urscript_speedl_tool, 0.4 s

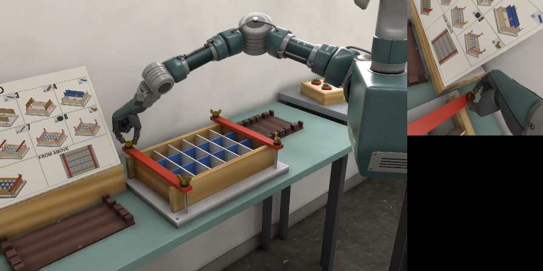R -244 547 1123, -1 100 1, -97 -1 25, 12, tips 14 27 124, 15 66 125, 6 44 74, -10 40 66, -22 39 60. Base. Camera 660, -1 43 90, 100 3 0

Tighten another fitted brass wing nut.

speedl(in_tool([0.001, -0.004, -0.034, 0.00, 0.00, -0.36]), a=5)
rq_move(115)
set_thumb([-0.009, -0.062, -0.002])
set_index([0.002, 0.062, -0.005])
set_middle([0.000, 0.000, 0.000])
set_ring([0.000, 0.000, 0.000])
set_little([0.000, 0.000, 0.000])
set_base([0.000, 0.000, 0.000])
